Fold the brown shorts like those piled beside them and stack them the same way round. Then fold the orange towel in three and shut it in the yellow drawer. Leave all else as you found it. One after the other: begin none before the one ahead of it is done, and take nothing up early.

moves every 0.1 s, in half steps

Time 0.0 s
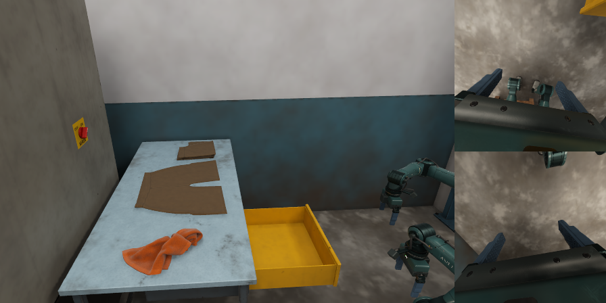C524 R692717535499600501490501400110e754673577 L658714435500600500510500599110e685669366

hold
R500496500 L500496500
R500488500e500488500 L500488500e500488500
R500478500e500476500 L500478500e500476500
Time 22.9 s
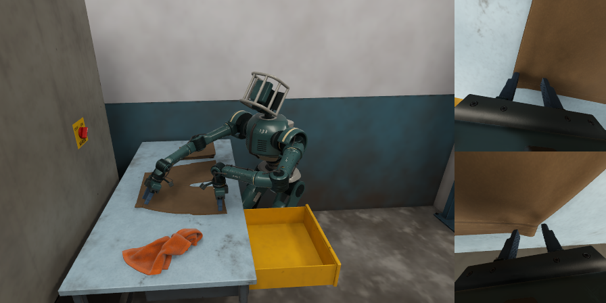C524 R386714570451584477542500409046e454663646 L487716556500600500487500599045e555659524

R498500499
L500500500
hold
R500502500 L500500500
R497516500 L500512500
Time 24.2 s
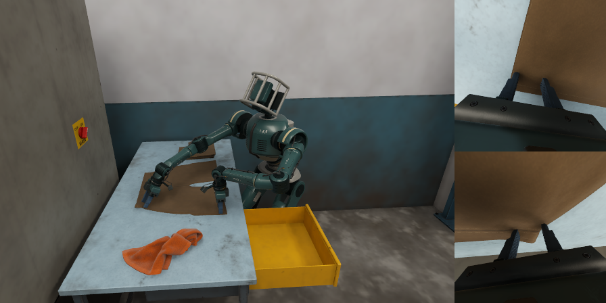C524 R385719569450584477543500409045e457664641 L488720556500600500487500599045e556662525

L503508500
hold
hold
R497508500
L501506498
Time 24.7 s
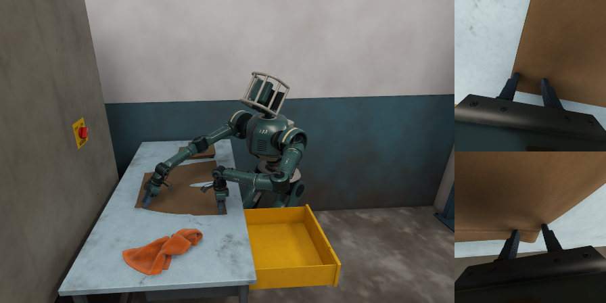C524 R385719569450584477543500409046e457664641 L488720556500600500487500599045e556662525

hold
hold
R498508503498500499490 L500506503500500500490
R494508508498500499490 L501508508500500500490
R494508511500500500490 L500506513501500498490
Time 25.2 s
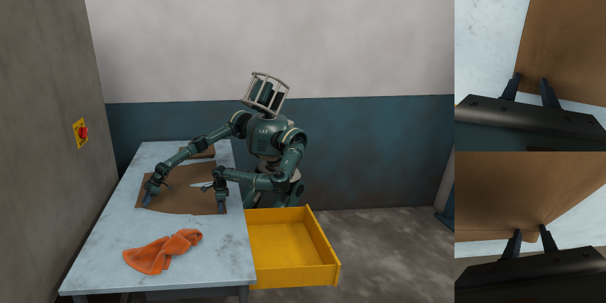C524 R384719570451584477542500409036e456664642 L488720557499600500487500599036e556662525

R494510511500500500490 L499506512501500498490
R493510512501500498490 L499508514501500498490
R492510514501500498490 L499508514500500500490
R493510512500500500490 L499506512501500498490
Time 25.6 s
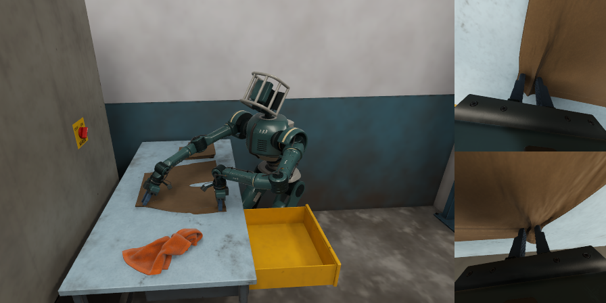C524 R383719572450584477543500410017e455665645 L488720559499600500487500599018e555662525

R497508508498500499492 L501508506500500497491
R496510505501500498494 L500508503500500497492
L502508501501500498494
L501508498501500498495
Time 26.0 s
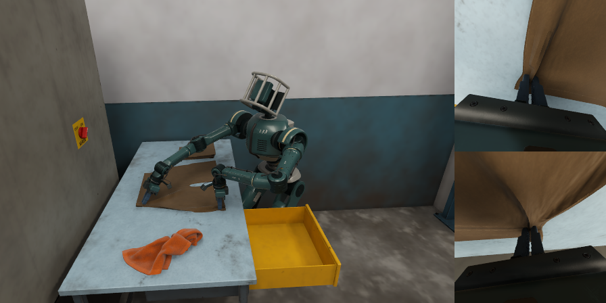C524 R383719573451584476543500410006e454665646 L487720560500600500487500599007e554662526

R499508502
hold
hold
R498502503 L501492498
R499494504500502500500 L500476503
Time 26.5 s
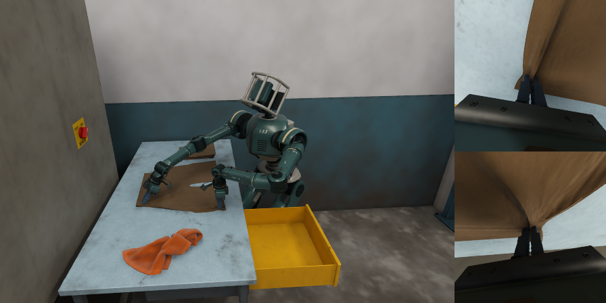C524 R383719573451584477543500410005e454665646 L487720560500600500487500599005e554662526

R501482506 L498456506
R500474507500502500500 L497444510
R500474507500504497495 L498440513
R501476506 L497440518
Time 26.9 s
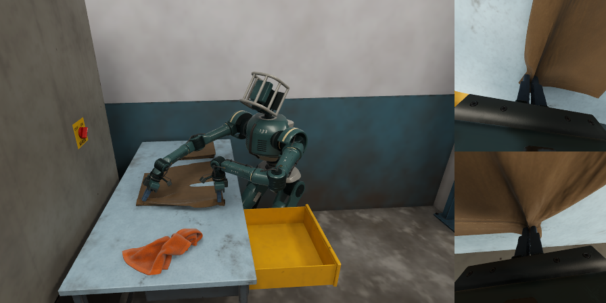C524 R383714574451584477541499409003e452663649 L487709562500600500487500599005e552657526

R500478507498502499500 L494440521
R500478507497502500500 L493440522
R501480508496502499500 L493440525
R500482510496502499500 L495444526e476464512
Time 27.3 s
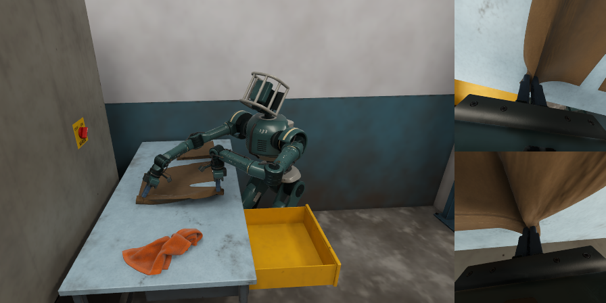C524 R383709576451584477540497408003e449662653 L485695567500600500487500599005e548652527

R500484510497502498500 L494446531
R500484510497504498500 L493446532
R500482510 L492450534e478466516
R500484513496502499500 L492454537e480450517
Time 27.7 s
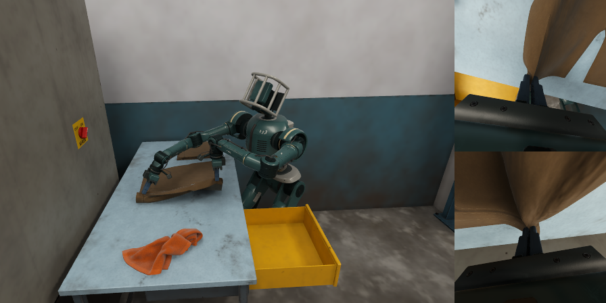C524 R383705578451584476538495407003e448662657 L484684574500600500487500599005e543644530

R500484513494504498500 L493456540e477456520
R499486514494504498500 L493458542e475466523
R500488513495502496500 L491460546e475466526
R499484514495504496500 L490460550e477452530
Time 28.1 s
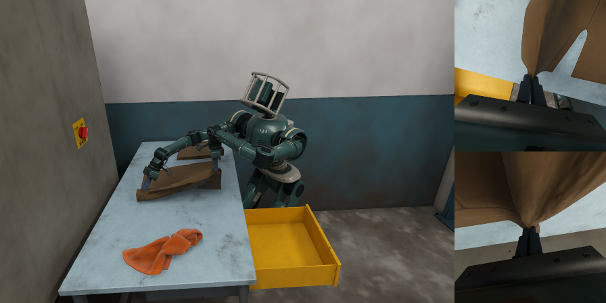C524 R383702581452584473535490407003e446661662 L482674584500600500487500599005e537635536

R499484514496504499500 L490462553500500500490e475458533
R499486514496504499500 L493466552e473470535
R499492512496502499500 L493474542
R498494509 L495484529
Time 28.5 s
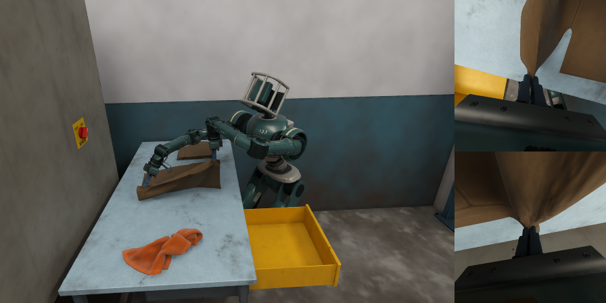C524 R383699584452583472533487406003e444661666 L480667594500600500487500599005e532628543

R500496503498500499500 L498492516
R500498500
hold
hold
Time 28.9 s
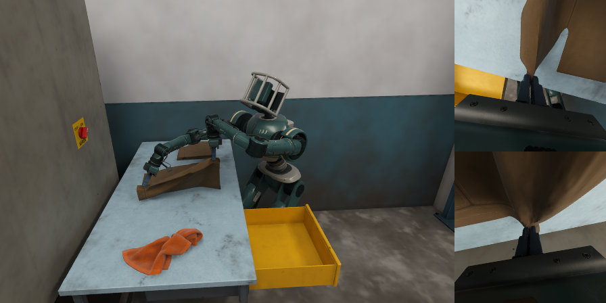C524 R383699585453583471533486407003e444660666 L480666596500600500487500599005e531627544

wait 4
B498498500
B495493499
B492487499
B488481499
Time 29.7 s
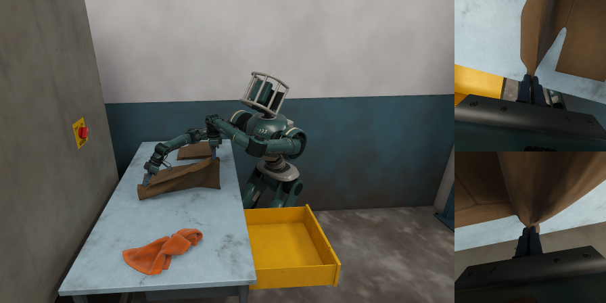C524 R383699588453583471533486406003e444660670 L480666600500600500487500599005e531627547

B485477499
B482473499
L500498500 B480470499
B479467499
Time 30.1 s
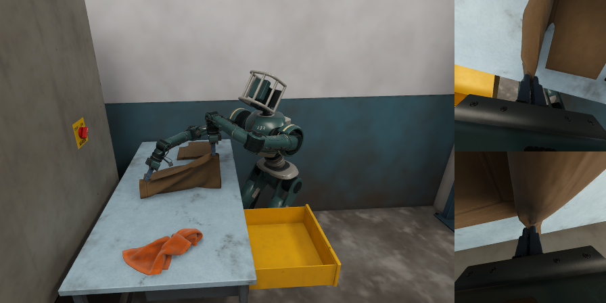C524 R381699603453583471532486406003e443660684 L479666614500600500487500599005e530627561

B478465499
B477464498
B477464498
B477465499
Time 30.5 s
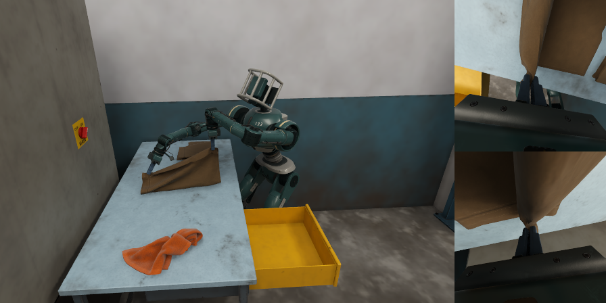C524 R380699620453583472532486406003e442660703 L477666630500600500488500599005e528627580

B479468499
B480469499
B482473499
B485477499
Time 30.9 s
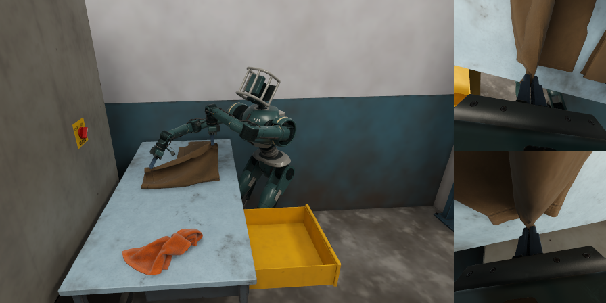C524 R379699639453583472532486406003e441661720 L476666649500600500488500599005e527627596

B488482499
B491486499
B495492499
B498497500
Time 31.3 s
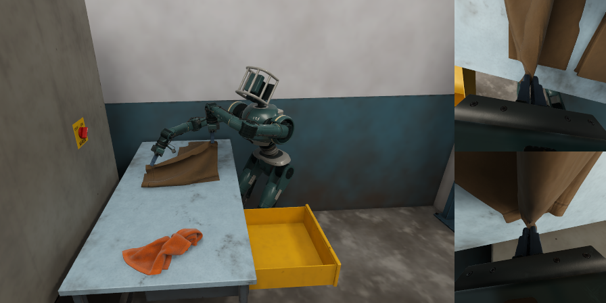C524 R378699647452583472531486406003e441661728 L475666657500600500488500599005e526627604

hold
hold
hold
hold
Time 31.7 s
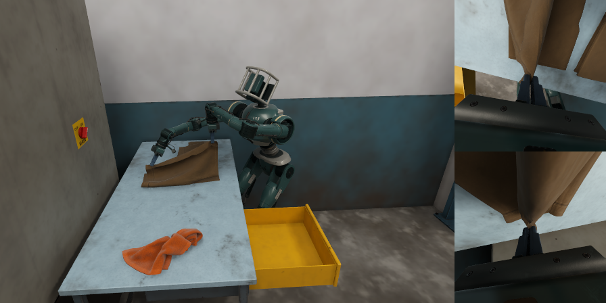C524 R378699647452583472531486406003e441660728 L475666657500600500488500599005e526627604

hold
hold
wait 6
R502494497 L503494492
R504490495497500500500 L507488480
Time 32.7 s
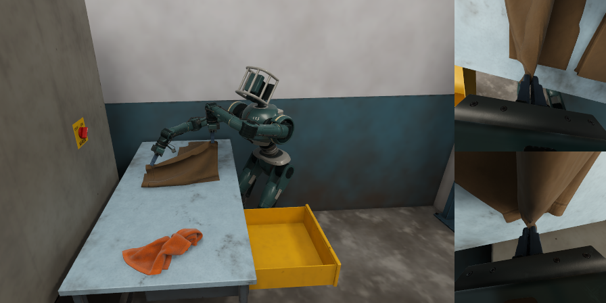C524 R378698646452583472531486406003e441660728 L476665656500600500488500599005e526627604

R504488491 L508488469500498500500
R504490488496502499500 L510492463
R502492487 L509496457e528492476
R499496487496500499500 L508504459e532482476
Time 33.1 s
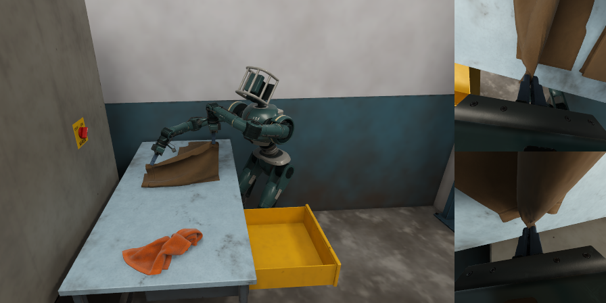C524 R379696644453583470531483406003e441660726 L478664647500600500488500599005e531626599

R499502492496500499500 L505516476e522490484
R496508499496502499500 L500528500
R492512504494504498500 L496538512
R491512506494502498500 L495540516
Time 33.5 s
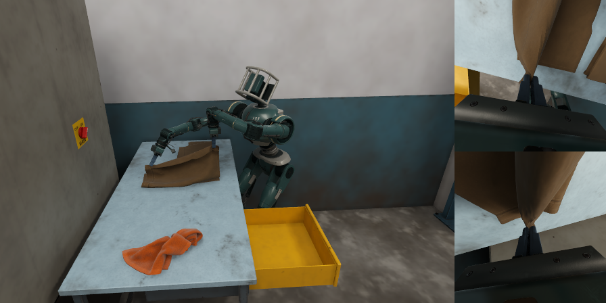C524 R378698644453582467529479407003e441661726 L478671647500600500487500599005e533627597

R495512506494502498500 L495538521
R495512506496502499500 L494534525
R494512508496502499500 L495532531
R496512509496502499500 L495528534
